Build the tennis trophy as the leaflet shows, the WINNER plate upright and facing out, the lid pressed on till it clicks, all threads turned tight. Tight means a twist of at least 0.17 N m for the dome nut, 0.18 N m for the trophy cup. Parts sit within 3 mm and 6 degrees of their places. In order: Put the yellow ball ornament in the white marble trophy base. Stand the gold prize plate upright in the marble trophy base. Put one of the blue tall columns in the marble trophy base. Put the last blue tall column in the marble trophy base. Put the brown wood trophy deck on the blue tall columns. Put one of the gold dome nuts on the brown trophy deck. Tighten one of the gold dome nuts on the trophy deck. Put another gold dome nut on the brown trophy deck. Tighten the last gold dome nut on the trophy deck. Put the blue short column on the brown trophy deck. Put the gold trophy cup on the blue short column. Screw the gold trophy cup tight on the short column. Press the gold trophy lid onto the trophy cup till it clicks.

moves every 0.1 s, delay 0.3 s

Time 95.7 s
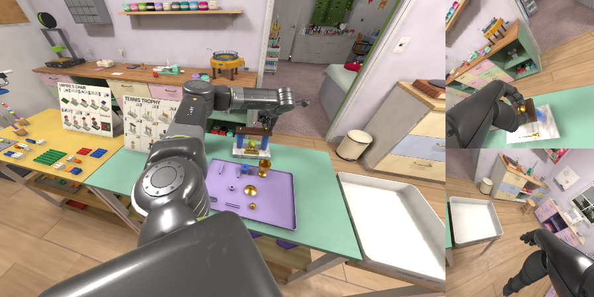C542 R625556228500600500591500541096t515488623i521606624m504606625r487607622l472604602e601544147 L553610406500600500494500400015t516468624i523438625m505438625r490460560l479460554e472552363 E566542

L499498500500545499500t499484495i499508497
L499497500500542499500r499499499l500499499
L499498500499540499500e501497501
L499498500499540500500i498509497r500498499
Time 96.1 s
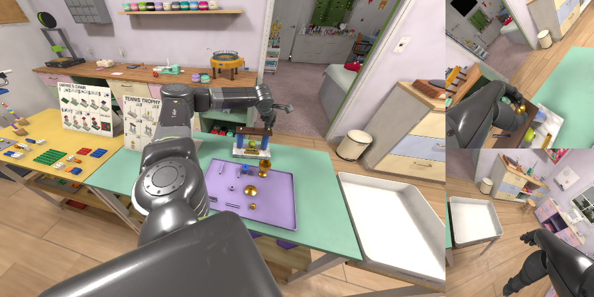C542 R625556228500600500591500541096t515488623i521606624m504606625r487607622l472604602e601544147 L553610406499600500430500428016t516468624i524438625m506436625r490459557l478459552e462553361 E566542

L499498500500540500500
L500498500500542500500t500482494m500510496
L500497500499544500500
L500497500499544499500
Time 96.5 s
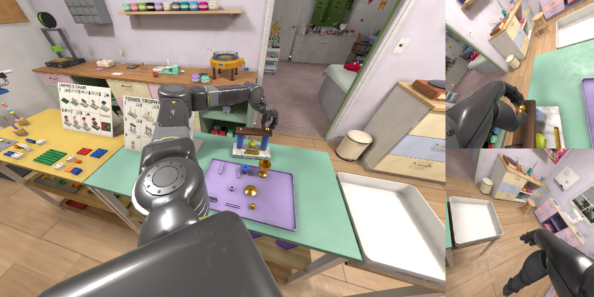C542 R625557228500600500591500541096t515488623i521606624m504606625r487607622l472604602e601544147 L553611406499600500403499475016t515468624i524438625m505436625r490458556l478458551e465553362 E566542

L500498500499542499500
L500498500500539500500
L500497499500531500500
L500497499500517500500
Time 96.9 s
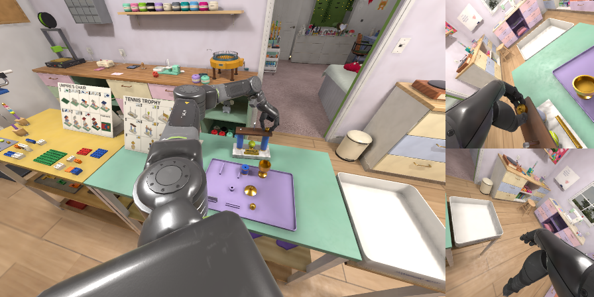C542 R625557228500600500591500541096t515488623i521606624m504606625r487607622l472604602e601544147 L553611406500600500405500532016t515468624i524438625m505436625r490457556l478458551e480555363 E566542

hold
hold
hold
L500497499500497501500t500487496i499507498m501507498
